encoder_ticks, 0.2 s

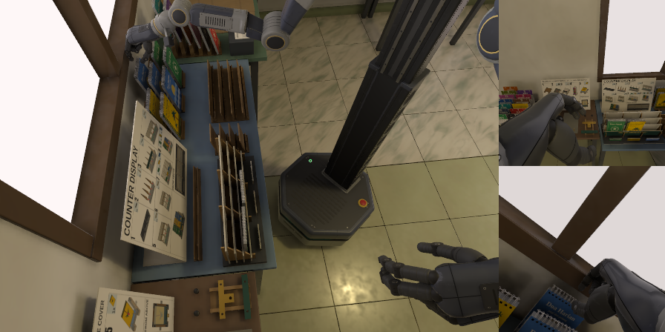R joints 68 30 -22 70 24 -40 -15, 478 -655 1031, 29 -24 -93, 73 -57 38, 10, tips 15 29 125, 15 64 126, 6 44 74, -10 40 66, -21 39 59. L joints 59 68 -43 73 94 -91 -4, 531 307 1286, -13 -55 -83, -93 34 -9, 57, tips 15 -11 124, 24 -82 125, 6 -83 125, -10 -40 66, -22 -39 60. Torso joints 769. Base. Camera 768 221 1750, -33 -36 -87, -72 69 -1
2825,2389,1802,2842,2316,1597,1879,10,15,29,125,15,64,126,6,44,74,-10,40,66,-21,39,59,2718,2825,1564,2880,3113,1007,2006,57,15,-11,124,24,-82,125,6,-83,125,-10,-40,66,-22,-39,60,769,0,0,2048

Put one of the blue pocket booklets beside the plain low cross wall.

2821,2392,1801,2808,2328,1627,1865,10,15,29,125,15,64,126,6,44,73,-10,40,66,-21,39,59,2718,2825,1564,2880,3113,1007,2006,57,15,-11,124,24,-82,125,6,-83,125,-10,-40,66,-21,-39,60,769,0,0,2048
